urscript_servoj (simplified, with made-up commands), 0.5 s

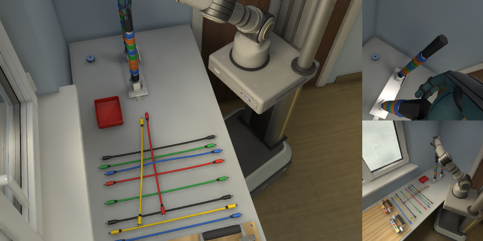R joints -11 45 -83 77 29 88 69, 391 -296 393, 24 25 -94, -65 -67 -34, 33, tips 6 17 103, 22 59 105, 7 66 105. Torso joints 576. Base. Camera 915 683 1344, -35 -45 -82, -79 61 0
servoj([-0.2006, 0.7917, -1.4484, 1.3430, 0.5107, 1.5436, 1.2103])
rq_move(150)
set_thumb([0.006, 0.017, 0.103])
set_index([0.022, 0.059, 0.105])
set_middle([0.007, 0.066, 0.105])
set_torso([0.576])
set_base([0.000, 0.000, 0.0000])

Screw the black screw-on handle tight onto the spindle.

servoj([-0.3094, 0.6993, -1.5826, 1.3287, 0.4365, 1.6587, 1.1882])
rq_move(89)
set_thumb([0.012, 0.006, 0.105])
set_index([0.020, 0.072, 0.105])
set_middle([0.006, 0.073, 0.105])
set_base([0.000, 0.000, 0.0001])
